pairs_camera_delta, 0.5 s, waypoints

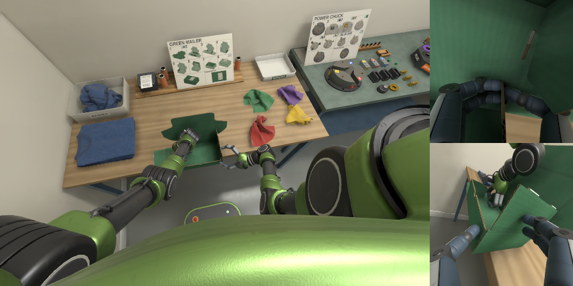R 43 69 966, -93 -24 29, 18 -96 -21, 71, tips 0 -46 144, 12 42 145, -12 43 145. L -197 66 1062, -5 35 94, -94 30 -16, 0, tips 0 9 123, 12 -6 124, -12 -4 126. Base. Camera 1787, 0 -42 -91

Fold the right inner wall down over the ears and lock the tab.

R: position x=-11 y=-1 z=-8 rotation rx=+10.2 ry=+4.2 rz=-10.6 grip=-3 thumb thumb_x=+0 thumb_y=+3 thumb_z=+0 index index_x=+0 index_y=+0 index_z=+0 middle middle_x=+0 middle_y=+0 middle_z=+0 | L: position x=+1 y=+8 z=+10 rotation rx=-0.1 ry=-0.6 rz=+0.4 thumb thumb_x=+0 thumb_y=-8 thumb_z=-2 index index_x=+0 index_y=+4 index_z=+2 middle middle_x=+0 middle_y=+2 middle_z=-1 | base forward=+0 left=+0 turn_left=+0.0
